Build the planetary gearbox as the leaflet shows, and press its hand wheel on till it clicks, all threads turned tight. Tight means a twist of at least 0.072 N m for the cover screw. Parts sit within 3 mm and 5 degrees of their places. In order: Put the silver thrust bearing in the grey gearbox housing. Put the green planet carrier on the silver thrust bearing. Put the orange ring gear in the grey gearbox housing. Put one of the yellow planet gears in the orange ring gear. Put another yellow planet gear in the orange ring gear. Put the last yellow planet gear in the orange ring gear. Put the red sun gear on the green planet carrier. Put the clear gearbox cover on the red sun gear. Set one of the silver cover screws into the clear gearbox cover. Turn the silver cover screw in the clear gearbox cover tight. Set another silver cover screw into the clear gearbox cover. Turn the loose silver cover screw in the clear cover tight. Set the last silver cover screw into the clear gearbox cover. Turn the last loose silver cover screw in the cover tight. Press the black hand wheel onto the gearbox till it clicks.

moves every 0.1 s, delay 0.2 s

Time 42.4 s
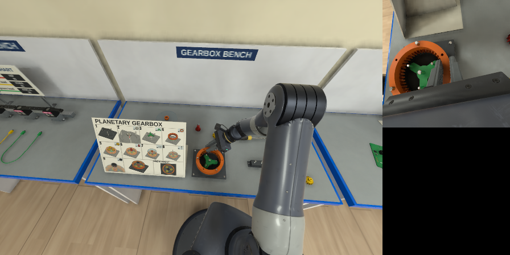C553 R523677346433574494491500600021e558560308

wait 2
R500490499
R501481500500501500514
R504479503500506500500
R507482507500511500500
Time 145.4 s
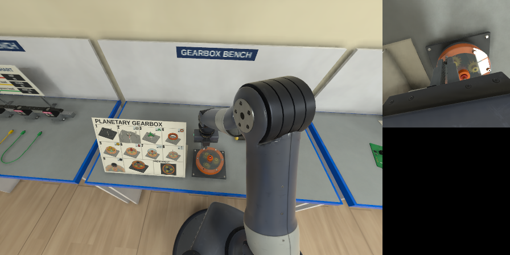C553 R519670344500600499600500499008e534546293

R501505500
R501505499
R501505499
R500503499
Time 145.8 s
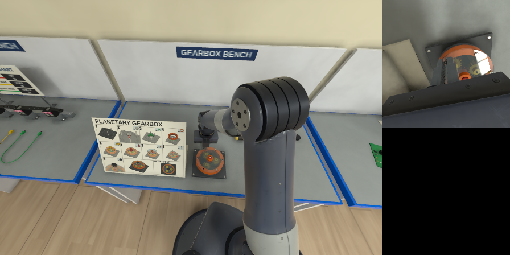C553 R519673344500600499600500499008e533547294

hold
R500499499
hold
hold
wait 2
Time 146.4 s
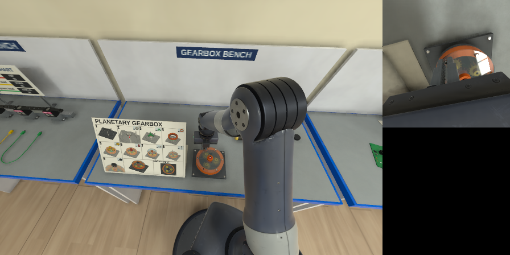C553 R519674344500600499600500499008e533548295

hold
R499500499
R499500499501504500500
R499500499501523500500
R499500499500544501500
R499500499500554501500
R499500499500556501500
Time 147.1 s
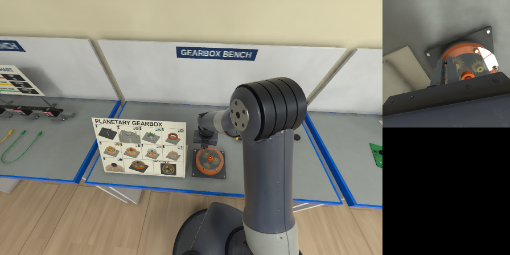C553 R519674344501600500597499475008e533548295

R499500499500556501500
R499500499500556501500
R499500499500556501500
R499500499500556501500
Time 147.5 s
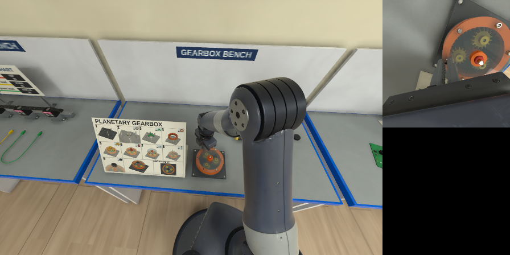C553 R519674344501600500547499412008e533548295

R500500499500556501500
R500500499500556501500
R499500499500555501500
R499500499500555501500
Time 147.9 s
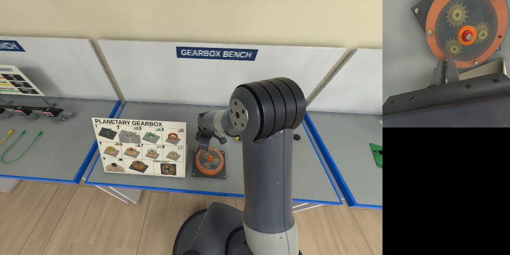C553 R519674344501600500465500406008e533548295

R499500499501556501500
R499500498501556501500
R499500498500556501500
R499500498500555501500
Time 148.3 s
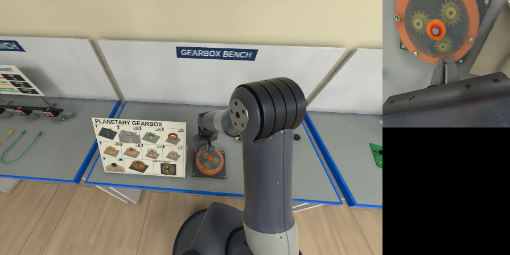C553 R519674344501600500407501462008e533548295

R499500498500549502500
R499500498500539502510
R499500498500523501507
hold
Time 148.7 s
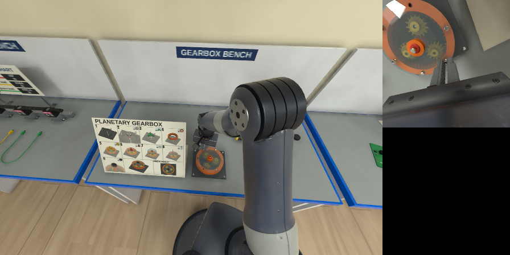C553 R519674344501600500407500537008e533548295

hold
R501499500500496500500
R501499500500477500500
R500499499500456500500
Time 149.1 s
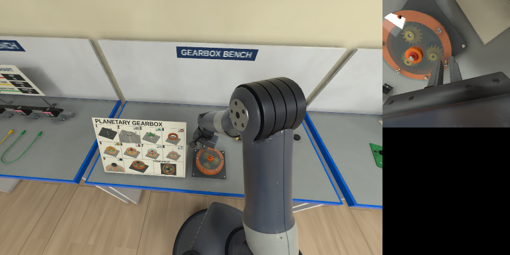C553 R519674344500600500412500548015e533548295

R500499499500447500500
R501499500500445500500
R501500500500445500500
R501500499500445499500
